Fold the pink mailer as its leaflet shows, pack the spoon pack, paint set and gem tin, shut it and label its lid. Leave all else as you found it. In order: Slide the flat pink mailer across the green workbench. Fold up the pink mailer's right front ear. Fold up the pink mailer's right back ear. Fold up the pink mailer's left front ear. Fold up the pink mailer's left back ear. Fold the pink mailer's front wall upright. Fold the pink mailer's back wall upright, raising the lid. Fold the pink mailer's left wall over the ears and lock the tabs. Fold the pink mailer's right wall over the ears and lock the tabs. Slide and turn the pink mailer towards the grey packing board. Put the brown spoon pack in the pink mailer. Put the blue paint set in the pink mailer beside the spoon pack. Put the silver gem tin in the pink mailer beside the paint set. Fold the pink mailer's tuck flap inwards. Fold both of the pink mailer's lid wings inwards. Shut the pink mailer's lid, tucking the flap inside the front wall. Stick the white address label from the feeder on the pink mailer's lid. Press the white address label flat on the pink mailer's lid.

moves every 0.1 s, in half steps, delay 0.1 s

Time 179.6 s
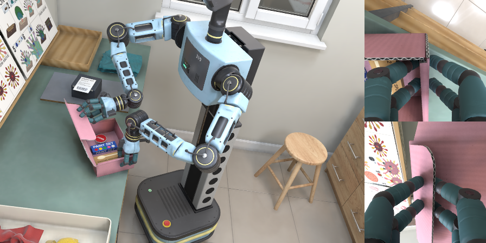C540 R444739524412522458520597509003t519491632i519510631m481510631r481490631e463693610 L488779500488599494543500410007t519511631i519488631m481488632r481512631e560722463

R595438548524500452500t500489499i500510499m500510500r500489500e489450533 Lt500511500i500489499m500490499r500510499
R608444560526500445500t500497499i500502500m500502500r500498500 L502492501t500503500i500497500m500498500r500502500
R576464576528506430500t500489499i500511500m500512500r500489499 L502456501t500510500i500489500m500490500r500510500
R524488589526512413500t500490500i500511500m500510500r500490500 L502416501t500506500i500495500m500494500r500506500
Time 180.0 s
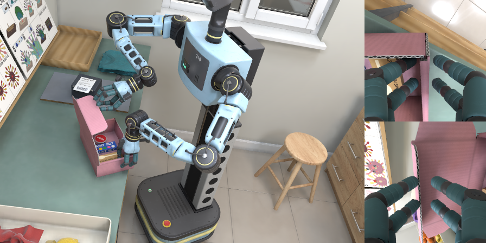C540 R460730534426556464551583523017t519483631i519516631m481516631r481484631e461686618 L488777500487599494543500410022t519518631i519480631m481482631r481518631e560722463

R473504596505516403500m500510500 L503390490500510504500t500508500i500494500m500492500r500508500
R445510600476522399500 L502386473500524512500i500497500
R428510601453530399500 L504398446499554525500
R418510598444530403500 L505414421497582536500
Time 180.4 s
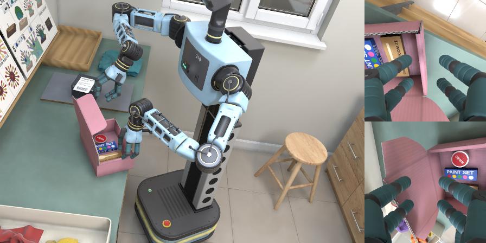C540 R454733551467587464592539510036t519474631i519526631m481526631r481474631e467685647 L488758496479598496530503405035t519526631i519475631m481474631r481525631e563715456

R402514579444514415500 L504424404497602545500
R386520553447490433500 L495432399499608548500
R377528522451468454500 L464442401515606549500
R388538496455456470500 L431454409531600546500
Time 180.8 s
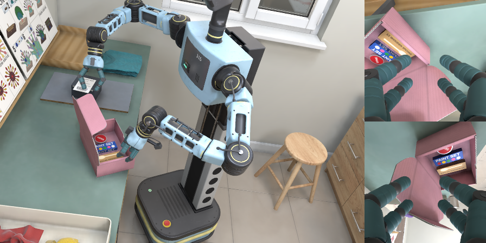C540 R437736561508578439600496508036t519474631i519526631m481526631r481474631e474689659 L486745480458589519465504406036t519526631i519474631m481474631r481526631e582702448

R429546471469466486500 L410466420541592544500
R471554455481482496500e474534438 L409480441539580540500
R505552449 L430504484527552528500
R517546452 L452526522514524515500
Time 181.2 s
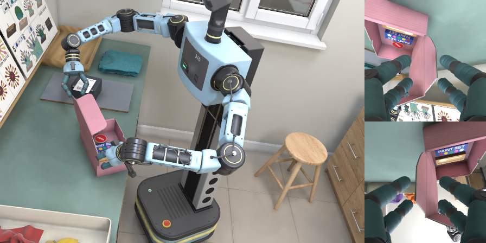C540 R428745554524568430597491524036t519474631i519526631m481526631r481474631e469696647 L470742470460570559423509437036t519526631i519474631m481474631r481526631e569707451

R516530470 L464542544
Rt500504500i500497501m500497501r500503500 L472546546t500499500m500501500r500499500
R504508493t500508498i500488498m500488498r500513497 L479538534t500492498i500512497m500513497r500488497
R504508493t500504500i500496500m500496500r500505500 L487524522t500495500i500505500m500505500r500495500
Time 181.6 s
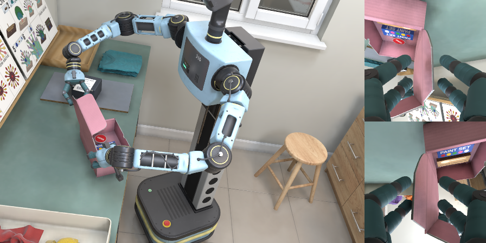C540 R430749550523568430597492524029t519477631i519523631m481523631r481478631e468698644 L465749477460568562421509439032t519524631i519476631m481477631r481524631e563712455

R504506493t500504500i500495500m500495500r500505500 Lt500496500i500504500m500505500r500495500
Rt500503501i500497501m500497501r500503501 Lt500497501i500502501m500503501r500497501
Rt500504500r500504500 Lt500496500i500503500m500504500r500496500
Rt500505500i500496500m500496500r500505500 Lt500496500i500504500m500505500r500496500
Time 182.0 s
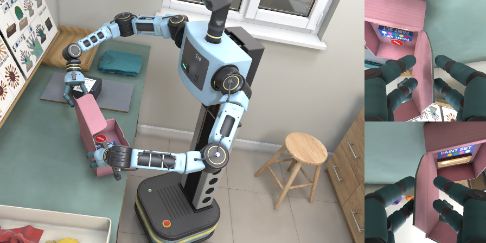C540 R430750549523568430597492524020t519482631i519517631m481517631r481484631e468699644 L464750478460568561421509439021t519519631i519481631m481483631r481518631e562712455

Rt500505500i500495500m500495500r500505500 Lt500495500i500504500m500505500r500495500
Rt500499500i500495500m500495500r500504500 L502500501t500496500i500504500m500505500
Rt500498500i500495500m500495500r500505500 Lt500496500i500504500m500505500r500496500
Ri500495500m500495500r500505500 Lt500495500i500504500m500505500r500495500
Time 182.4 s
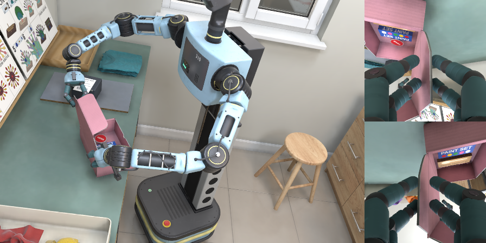C540 R430750549523568430597492524013t519483631i519512631m481512631r481489631e468699644 L464750478460568561421509439011t519513631i519486631m481488631r481513631e562712455

Ri500495500m500495500r500505500 Li500504500m500505500
Ri500495500m500495500r500499500 Lt500501500i500504501m500500499r500495500
Ri500495500m500495500 Lt500501500i500504500m500500499r500495500
Rt500506498i500492496m500491496r500510496 Li500504500r500495500
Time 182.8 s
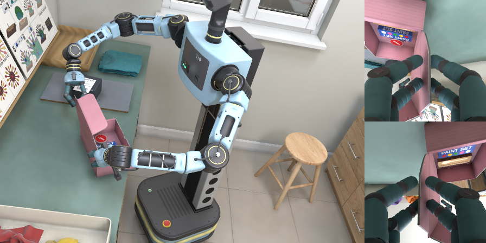C540 R430750549523568430597492524008t519482631i519507631m481507631r481489631e468699644 L464750478460568561421509439006t519512631i519490631m481489631r481508631e562712455

Rt500517492i500477485m500477485r500527485 Li500505500r500499500
Rt500527485i500467472m500465471r500540470 Lt500498499i500502499m500502499r500498499
Rt500527484i500466469m500460464r500542464 Lt500486494i500518490m500520490r500480489
Rm500461465 Lt500476486i500532476m500535477r500465474
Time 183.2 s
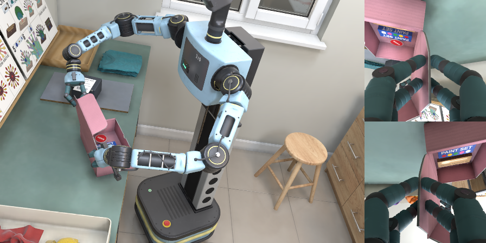C540 R430750549523568430597492524000t519488629i519501628m481505630r481493630e468699644 L464750478460568561421509439000t519509630i519495630m481491630r481505630e562712455

Rt500525485i500467471 Lt500472481i500539466m500541466r500459464
Rr500541464 Li500538466r500460464
Lt500474483
hold
Li500537467
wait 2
R511498504503524502500 L511498504497476498500e532492486
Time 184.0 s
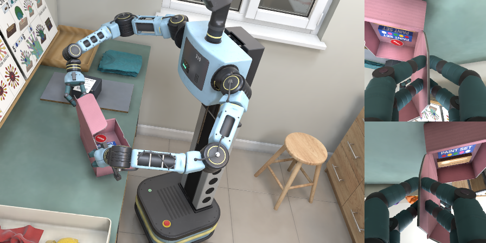C540 R430750549523568430597492524000t519488629i519501628m481505630r481493630e468699644 L464750478460568561421509439000t519508629i519496629m481492630r481504630e562712455

R522498506506546501500 L519498511494454499500
R534496509507564504500 L528496519494436499500
R539496509505572503500r500542463 L532496524494428499500
R540496503505576503500 L527496528495426497500
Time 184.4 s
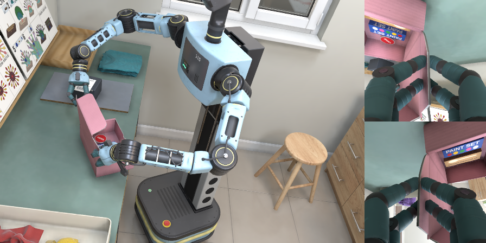C540 R434750550497571430599494490000t518488629i519501628m481505630r481493630e472694654 L467750481443571542446507416000t518508629i519496629m481492630r481504630e575710451

R539498498504576500500 L523498532495424497500
R537498492503576502500 L518498536495424497500
R538498488503576502500i500468472m500462466r500541463 L514498539496424500500
R534498483505578503500 L508498537496422500500
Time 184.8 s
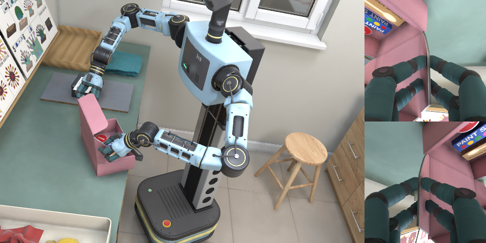C540 R439750549470573438587496452000t518488629i519500628m481505630r481493630e473694656 L470750485433573514484504401000t518508629i519496629m481492630r481504630e578711452

R530498478504580505500 L502498539496422500500
R529500475500580507500e471548405 L500500539493422503500
R532504477497576512500m500461465 L500504542492424509500
R536510482490568520500 L508510542489432519500
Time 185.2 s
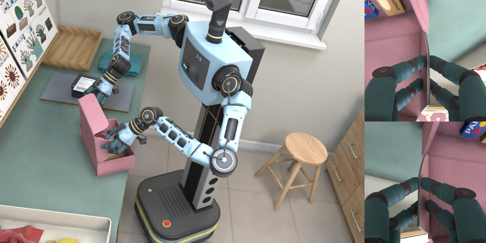C540 R444750546440571464551500414000t518488629i519500628m481505630r481493630e469703641 L470750491434571475536501407000t518508629i519496629m481492630r481504630e568723461

R541516490484556530500 L517516541486444531500
R545528503475534546500 L532528536479466546500
R547538514470516557500 L543540530472486558500
R547544519470504561500e528554491 L545546527470498561500
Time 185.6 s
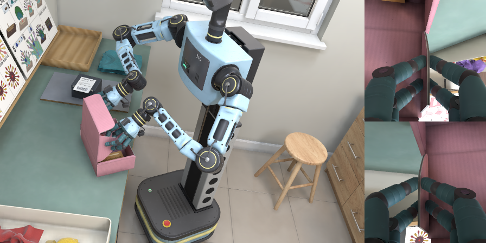C540 R451753546417549474529497404000t518488629i519500628m481505630r481493630e471714631 L475753496428549451558503418000t518508629i519496629m481492630r481504630e568732469

R541544518472500555500 L539546521474502555500
R528530512480498537500 L526532515483504536500i500537468m500540466r500460463
R516514505 L513518510491502518500
Rt500524486i500468473m500461464r500542462
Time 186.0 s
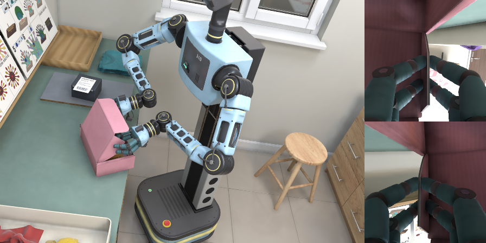C540 R456759548408524469530492405000t518488629i519500628m481505630r481493630e475720630 L479758499418524448555507417000t518508629i519496629m481492630r481504630e575735471

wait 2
Rt500519490i500475481m500468475r500535473
Rt500507498i500491495m500488494r500513494
Rt500499500i500501500m500501500r500499500
Rt500497500i500503500m500503500r500497500
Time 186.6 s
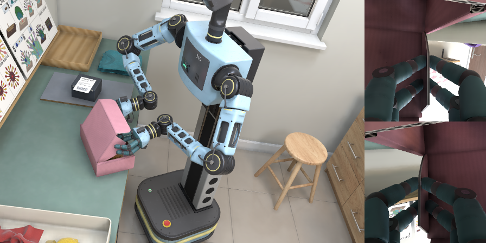C540 R456759548408523469530492405000t518487629i519502628m481506630r481491631e475720630 L479758499418523447555507417000t518508629i519496629m481492630r481504630e575735471

Rt500496500i500505500m500505500r500496500
Rt500491500i500517501m500514500r500488499
Rt500489501i500516502r500487499
R502500501t500490501i500513502r500491499
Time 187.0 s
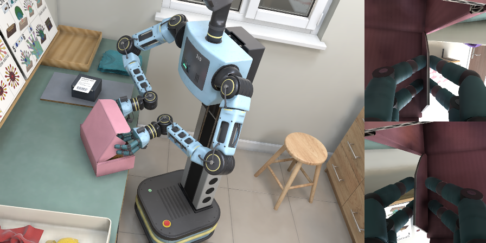C540 R456759548408523469530492405021t518477630i519514629m481517630r481481631e475720630 L479759499418523447555507417000t518508629i519496629m481492630r481504630e575735471

R505500503t500494501i500508501m500506500r500495500
R526504515502498501500t500502501i500505502m500503501r500499501
R551510528504494500500t500505501i500503501
R566512537505492499500t500505500
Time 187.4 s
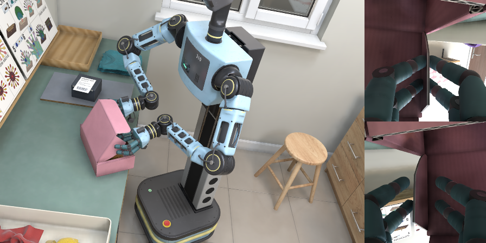C540 R460759550408523467532493405031t518475631i519522631m481522631r481477631e476721631 L479759499418523447555507417000t518508629i519496629m481492630r481504630e575735471

R568512538e511510516
R548508533503496499500 Lt500475484i500536469r500460462
R521504531
R489502545
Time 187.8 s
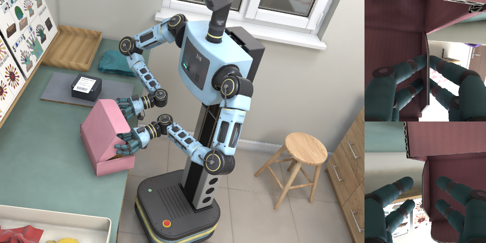C540 R469761557410525465535495406029t518477631i519522631m481523631r481477631e477722634 L479759499418523447555507417000t518508629i519496629m481492630r481504630e575735472

R464500564503496499500
R436498571515470486500
R420496564529442471500
R420484548537428462500
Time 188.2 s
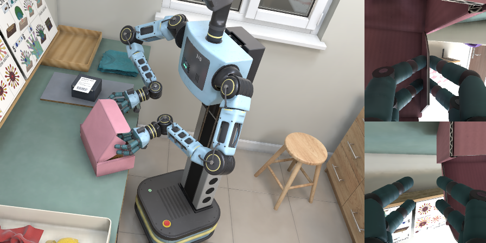C540 R459762567418535454549500413029t518477631i519523631m481522631r481477631e477707654 L479759499418523447555507417000t518508629i519496629m481492630r481504630e575735471

R427472533540424461500
R440458515535428465500t500494500i500506500m500506500r500494500
R452448502527438474500
R463446492523448481500
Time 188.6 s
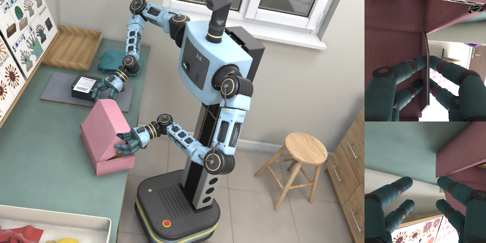C540 R447757571456564437584503445039t518472631i519527631m481527631r481473631e485686671 L479759499418523447555507417000t518508629i519496629m481492630r481504630e575735472

R468448488523454486500
R469448486525454485500
R474426477539444486500e456454457
R487402467553432485500e440446433
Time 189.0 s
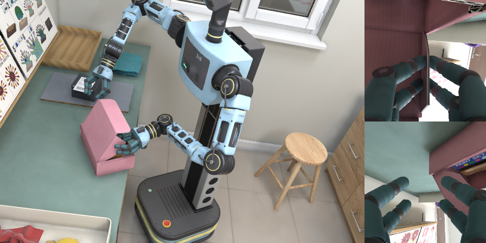C540 R442749570477577440595504468041t518471631i519528631m481528631r481471631e482679669 L479759499418523447555507417000t518508629i519496629m481492630r481504630e575735472

R520394444565422492500
R548402424573420507500
R571420405574422524500
R585438393574426535500e450402300
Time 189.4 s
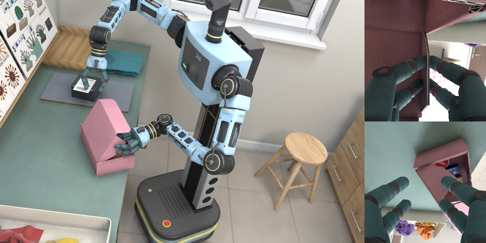C540 R450731556495597477597510523041t518471631i519528631m481528631r481471631e469666647 L479759499418523447555507417000t518508629i519496629m481492630r481504630e575735472

R586464384554446530500e474422302
R580486378531470519500 Li500536470m500540465r500460461
R567502384
R556510398
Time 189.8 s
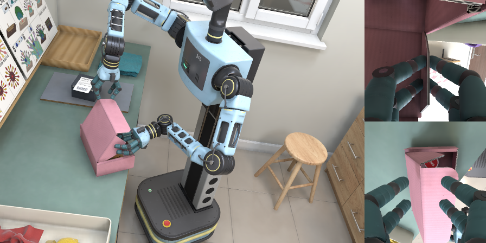C540 R462728538487599495589514543041t518471631i519528631m481528631r481471631e466656615 L479759499418523447555507417000t518508629i519496629m481492630r481504630e574735472

R540524426
R525538454e505514449
R512540479
R504532493
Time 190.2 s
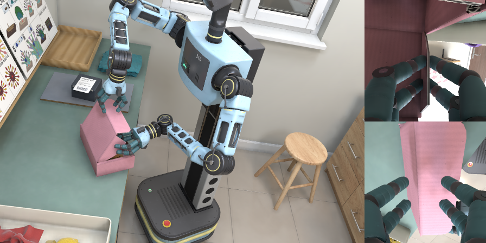C540 R467735527487599495589514543041t518471631i519528631m481528631r481471631e467658604 L479759499418523448555507417000t518508629i519496629m481492630r481504630e575735472

R502520501
hold
hold
Rm500501500
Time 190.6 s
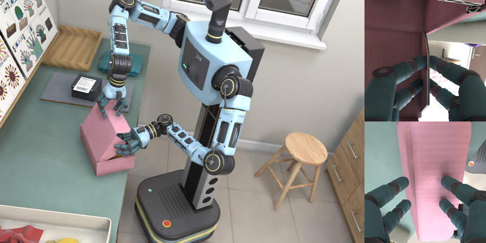C540 R467737527487599494589514543041t518471631i519528631m481529631r481471631e466659603 L479759499418523448555507417000t518508629i519496629m481492630r481504630e575735472

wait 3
R500500500
hold
Lt501476485i499536470m499540464r499460460
hold
hold
Lt500484492i500524484m500528481r500471479
Lt500497499i500504498m500505498r500495498
Lt500502500i500498500m500498500r500502500
Lt500504500i500497500m500497500r500504500
Lt500508500i500490500m500492500r500511500
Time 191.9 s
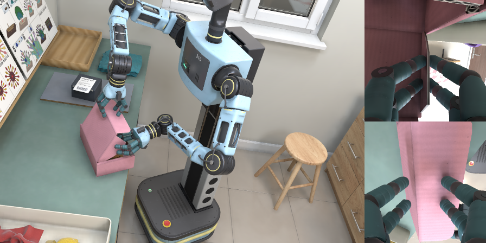C540 R467737527487599494589514543041t518471631i519528631m481529631r481471631e466659603 L479759499418523447555507417002t519511630i519494629m481489630r481507631e575735472

Lt500511501i500486501m500489501r500515500
Lt500511501m500492501r500512500
Lt500504501i500493501r500506500
L511500504500502500500t500499500
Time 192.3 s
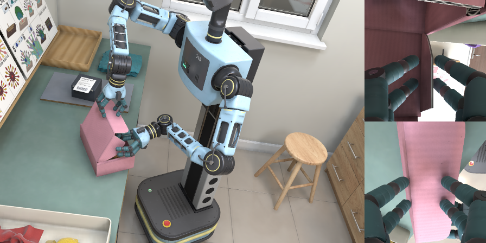C540 R467737527487599494589514543041t518471631i519528631m481529631r481471631e466659603 L479759499418523447555507417025t519523631i519481630m481481631r481520631e575735472

L529502513499504497500m500499500
L549504520498506496500
L557506525498506496500e527494490
L565506532497506498500e527496493
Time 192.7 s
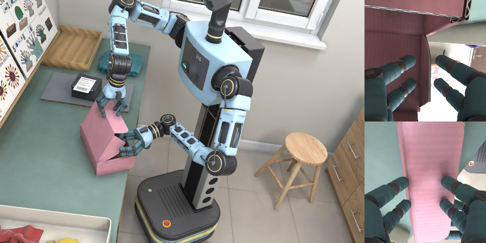C540 R467737527487599494589514543041t518471631i519528631m481529631r481471631e466659603 L485759501417524450553506416024t519521631i519480631m481480631r481520631e579734470

L579508547498504499500e531506507
L583514564500510493500t500496500i500504500m500505500r500495500e532510512
L565530581503526479500e526502504
L538548588505546464500t500496500i500504500e512490488
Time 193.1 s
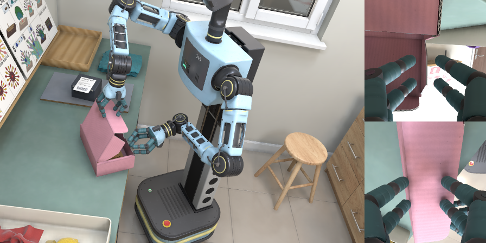C540 R467737527487599494589514543041t518471631i519528631m481529631r481471631e466659603 L499763512415529456546503411019t519518631i519482631m481483631r481517631e584735471

L517562592509562454500t500496500i500504500m500505500r500495500e496480476
L498568592509562454500t500496500i500504500
Rr500501499 L478566594508550463500t500495498i500508497m500509497r500491497
L463560590505534475500t500499500i500501500m500501500r500499500
